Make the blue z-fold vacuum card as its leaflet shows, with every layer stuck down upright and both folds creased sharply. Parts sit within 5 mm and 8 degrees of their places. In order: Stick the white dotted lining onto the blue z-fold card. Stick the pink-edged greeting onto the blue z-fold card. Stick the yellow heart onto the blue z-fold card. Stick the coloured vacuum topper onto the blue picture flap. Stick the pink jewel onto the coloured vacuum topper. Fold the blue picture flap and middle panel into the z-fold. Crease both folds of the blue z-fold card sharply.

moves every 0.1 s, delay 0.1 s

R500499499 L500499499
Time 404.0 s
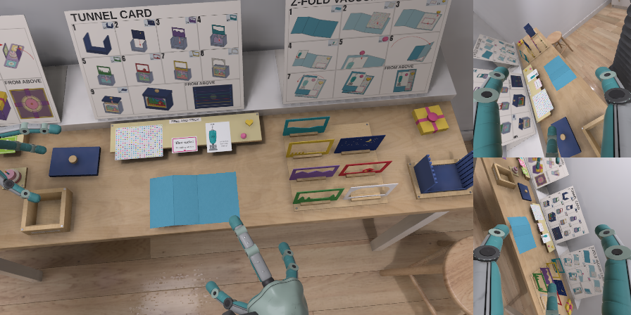C567 R504674279457546578567459562142t500418647i571541647m429541647e569700211 L401695331583556498495504400142t500582647i571459647m429459647e320691276

B502497504
B506488513
B511475526
B517464539
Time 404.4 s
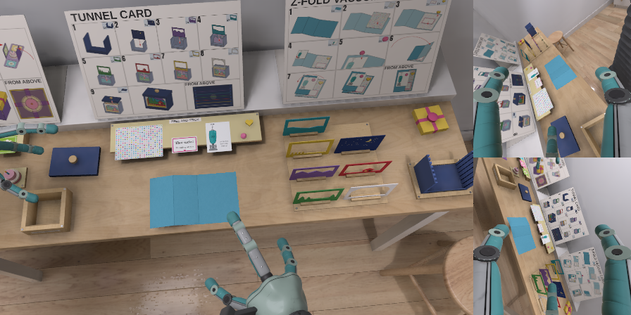C567 R504673283454546576564458564142t500418647i571541647m429541647e574700218 L399695331583556501499504400142t500582647i571459647m429459647e323691273

B523455549
B527448555
B528445559
B528445561
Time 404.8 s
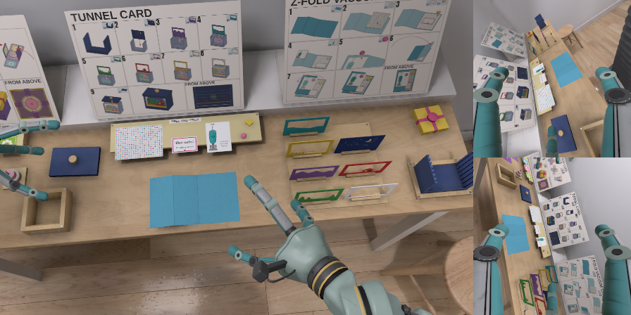C567 R512674299444546569555459573142t500418647i571541647m429541647e586700239 L402695332582556513513504401142t500582647i571459647m429459647e330691265

B528447559
B525451553
B520459544
R498498497 B515469534
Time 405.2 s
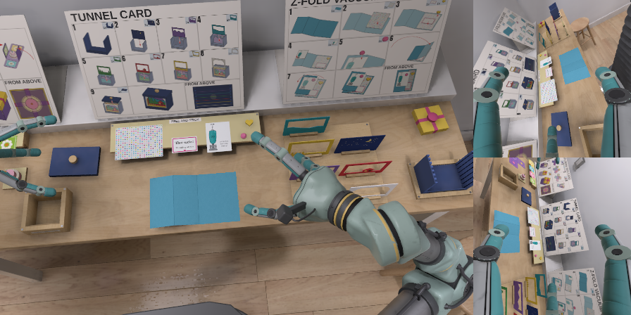C567 R516674321432546557541459582142t500418647i571541647m429541647e600700280 L402695333578556527531504405142t500582647i571459647m429459647e345691253

B510481521
B504492509
hold
hold
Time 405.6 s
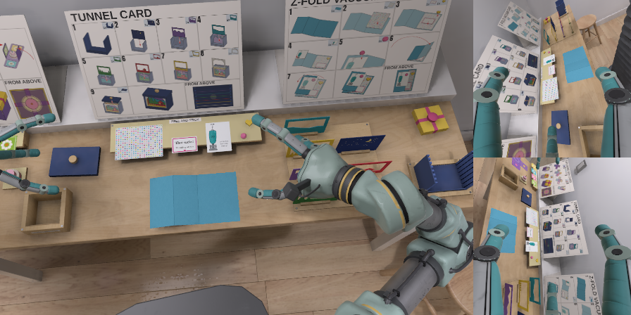C567 R516674325430546554538459583142t500418647i571541647m429541647e602699289 L400695333577556531534504406142t500582647i571459647m429459647e348691250

L501498498
hold
hold
hold
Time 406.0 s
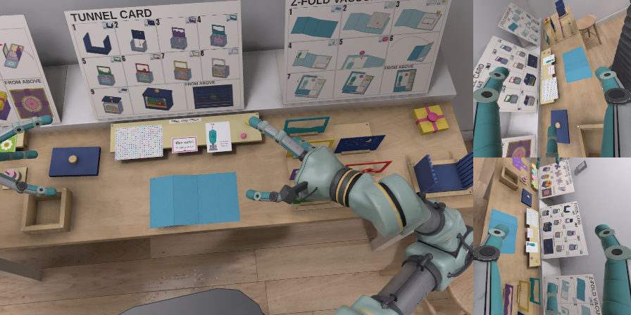C567 R516674325430546555538459583142t500418647i571541647m429541647e602700288 L401695333577556530534504406142t500582647i571459647m429459647e348691251

hold
hold
R500498498 L500498498
R500493499e499495501 L501493499e501494503
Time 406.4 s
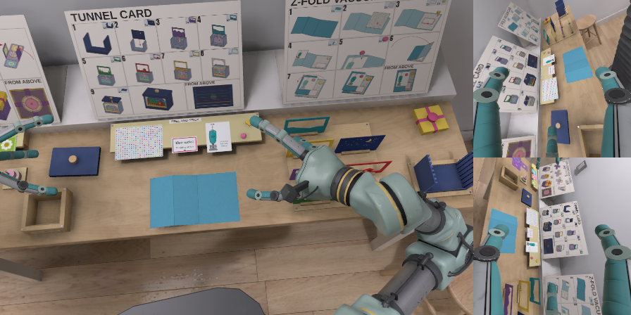C567 R515674325430546555538459583142t500418647i571541647m429541647e602700288 L400695332577556530534504406142t500582647i571459647m429459647e348691251

R501484500e499486501 L501484499e501486503
R501475499e499477502 L501475499e501477503
R501470498e499472502 L500470499e501473503
R500470498e499472502 L500470498e501472503
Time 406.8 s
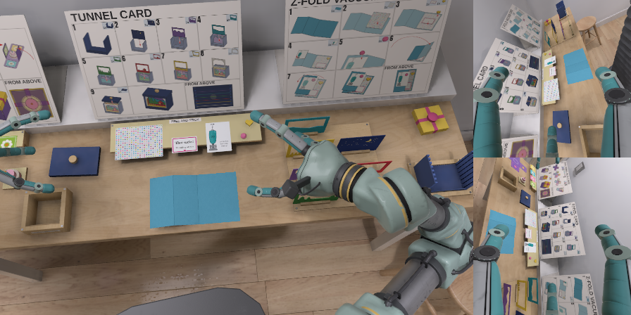C567 R516667325430546555538459583142t500418647i571541647m429541647e602693289 L401688333577556530534504406142t500582647i571459647m429459647e348684251

R500475499e499476500 L500475498e501475502
R500484499e499485498 L500484499e501482501
hold
hold
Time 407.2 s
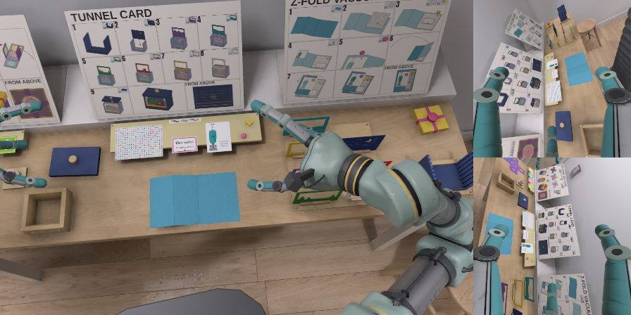C567 R516661325430546555538459583142t500418647i571541647m429541647e602687288 L400682333577556530534504406142t500582647i571459647m429459647e348677251

hold
hold
hold
R500497499t500502500i498499500m502499500 L501496498t500497500i498501500m502501500
R500496499t500511500i491495500m509495500 L501495498t500489500i490506500m510506500
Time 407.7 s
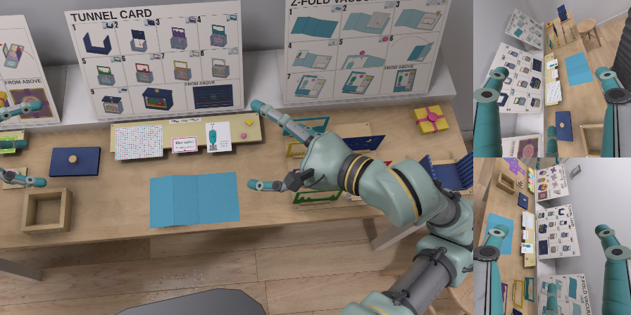C567 R516661325430546555538459583142t500418647i571541647m429541647e602687288 L400682333577556530534504406142t500582647i571459647m429459647e348678251

R500496499t500512500i490494500m510494500 Lt500488500i490506500m510506500
Rt500511500i491495500m509495500 Lt500490500i490506500m510506500
Rt500507499i491495499m509495499 Lt500493500i491505500m509505500
Rt500506500i491495500m509495500 Lt500494500i490506500m510506500
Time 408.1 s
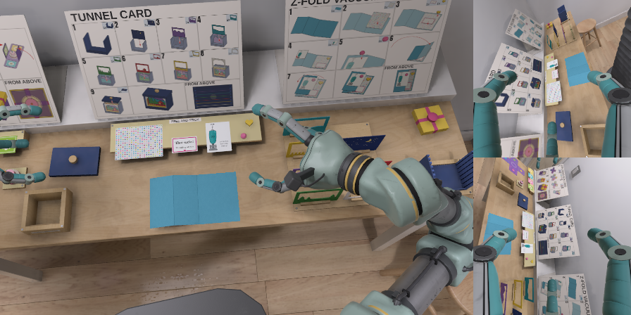C567 R515660325430546555538459583119t500432647i559534647m441534647e602686289 L401681333577556530534504406119t500568647i558466647m442466647e348677251

Rt500505500i491495500m509495500 Lt500495500i490505500m510505500
Rt500506500i490494500m510494500 Lt500494500i490505500m510505500
Rt500507500i490494500m510494500 Lt500493500i490506500m510506500
R501498498t500508500i490494500m510494500 Lt500492500i490506500m510506500
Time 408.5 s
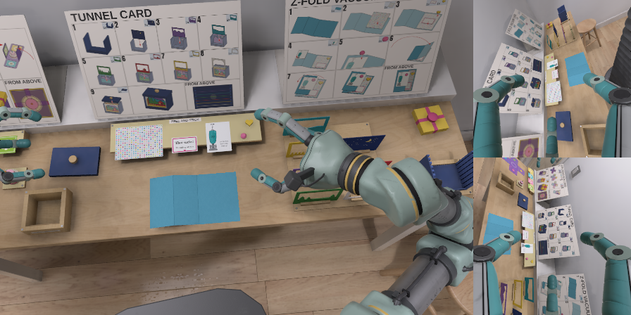C567 R515660325430546555538459583100t500438647i549528647m451528647e602686289 L401681333577556530534504406099t500562647i548472647m452472647e348677251

R501497497t500508500i490494500m510494500 L501497498t500492500i490506500m510506500
Rt500508500i490494500m510494500 Lt500492500i490506500m510506500
Rt500508500i490494500m510494500 Lt500492500i490506500m510506500
Rt500508500i489494500m511494500 Lt500492500i489506500m511506500
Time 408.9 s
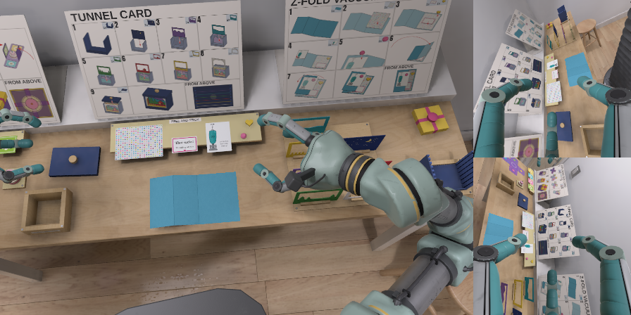C567 R516660325430546555538459583076t500448647i537521647m463521647e602686289 L401681332577556530534504406075t500552647i537479647m464479647e348677251

Rt500511500i489494500m511494500 Lt500489500i489506500m511506500
Rt500512500i489494500m511494500 Lt500488500i489506500m511506500
Rt500512500i489494500m511494500 Lt500488500i489507500m511507500
Rt500512500i490494500m510494500 Lt500487500i490506500m510506500
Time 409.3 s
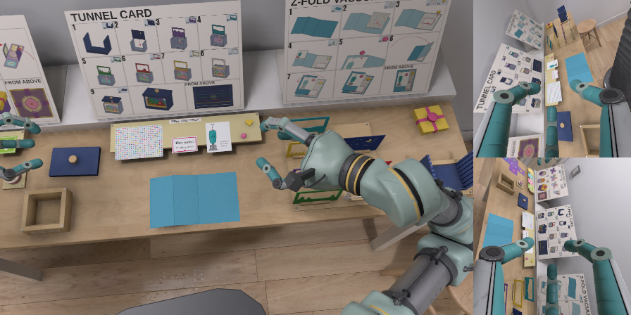C567 R516660325430546555538459583045t500463647i523514647m477514647e602686289 L401681332577556530534504406044t500537647i523487647m477487647e348677251

Rt500512500i495497500m505497500 Lt500487499i495503499m505503499
Rt500512500i496497500m504497500 Lt500487499i496502499m504502499
Rt500509499i498499499m502499499 Lt500497499i496502498m504502498
Rt500506497i489494495m511494495 Lt500491496i485509493m515509493
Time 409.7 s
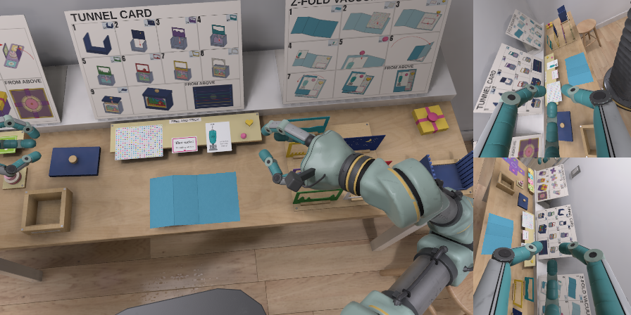C567 R516660325430546555538459583026t500477647i517510647m483510647e602686289 L401681332577556530534504406025t500523646i516490646m484490646e348677251

R498500497500498500500t500502500i499499500m501499500 Lt500496500i500500501m500500501
R495501496500496500500t500504499i494497498m506497498 Lt500498501i503499502m497499502
R491502494500494500500t500514495i485491491m515491491e498501501 Lt500500502
R487503491500491500500t500500501i503502501m497502501e499500501 Lt500497499i496502498m504502498
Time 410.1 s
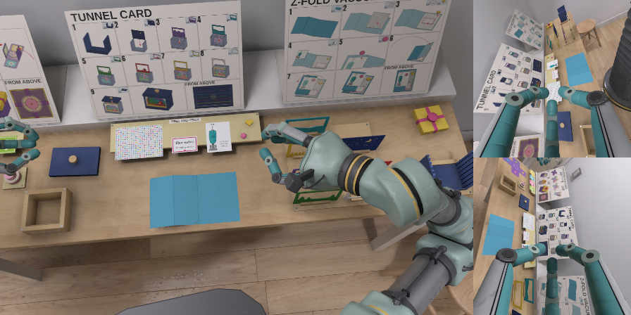C567 R514660324428546552535459584010t500483645i510506644m490506644e602686289 L401681332577556530534504406020t500521646i515492646m485492646e348677251

R483504488500489500500t500498502e498500502 Lt500498500i501499500m499499500
R479505485499486501500t500494504e497501503
R475505483499484502500e496501504
R473506480498482503500e496502504 Lt500500501
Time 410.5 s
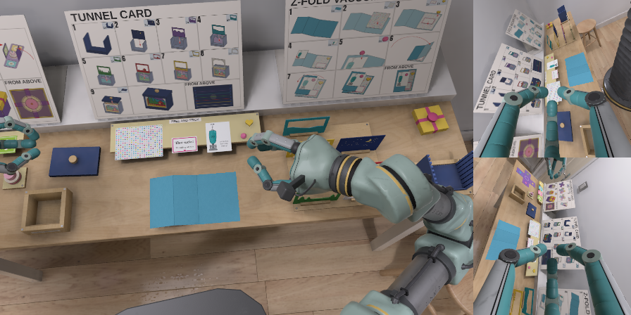C567 R507662319421546540522460589020t500481647i515509646m485509646e601686289 L401681332577556530534504406019t500519646i515491646m485491646e348677251

R471505476498480504500e496502504
R470504473497479506500e495503504
R469502471495478508500e495503505
R469500469494477510500e494504506
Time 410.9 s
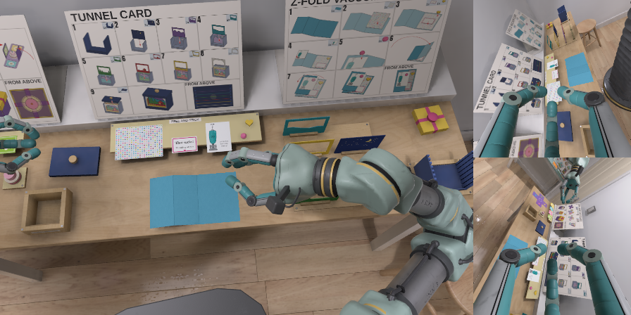C567 R498664312412543522505463593021t500481647i516509646m484509646e600686290 L401681332577556530534504406020t500518647i516491646m484491646e348677251

R470497468492478513500e494504505
R471494469491479515500e494504505
R473490471488481517500e494504505
R475487475486484519500e493504505
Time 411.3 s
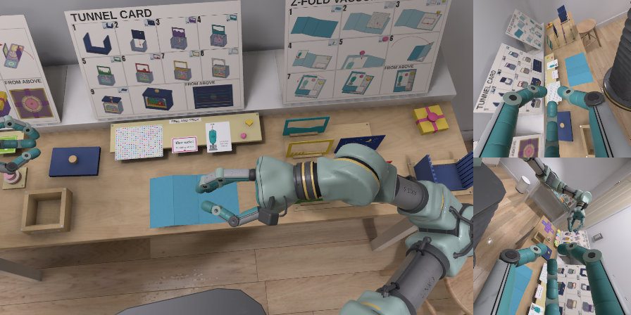C567 R486663300404527492484472595021t500481647i516509646m484509646e598687293 L401681332577556530534504406020t500518647i516491646m484491646e348677251

R476485481483487520500e492505506
R478483489481491521500e492505506
R479482499478496521500e492505506
R480483509476501520500e492505506
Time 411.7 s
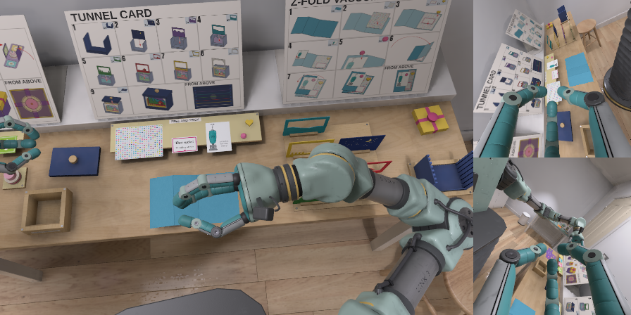C567 R478657295403500476477488597021t500481647i516509646m484509646e596688294 L401681332577556530534504406020t500518647i516491646m484491646e348677251

R481486520473505517500e491504507
R482490530470509515500e490504508
R483495539468512512500e489503509
R483501547466514508500e488502510
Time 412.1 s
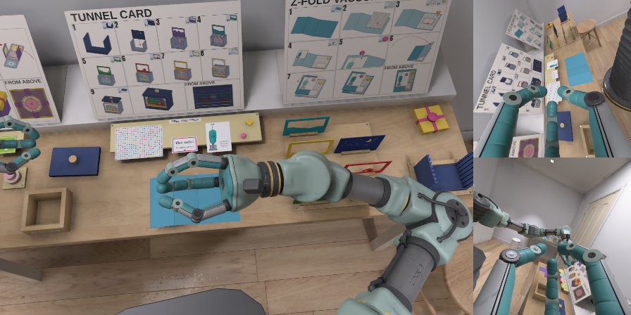C567 R472652302403478486483513598021t500481647i516509646m484509646e594689296 L401681332577556530534504406020t500518647i516491646m484491646e348677251

R484509553465516505500e487500511
R485516555464518502500e486498512
R487525555463519499500e486497513
R488533554463519496500e485495514
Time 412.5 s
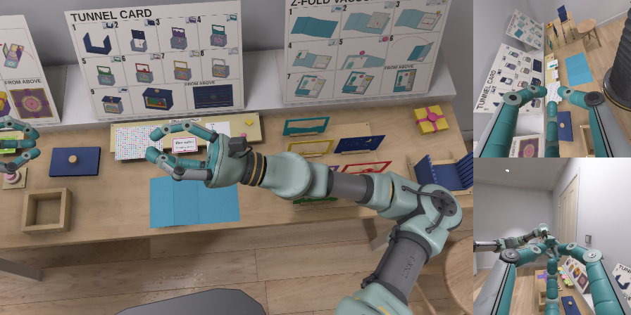C567 R466657324405473518501556583021t500481647i516509646m484509646e589688301 L401681332577556530534504406020t500518647i516491646m484491646e348677251

R490541551463519493500e486495514
R493547547464519491500e485493514
R496554540465518488500e485492514
R500560533467518485500e485491514
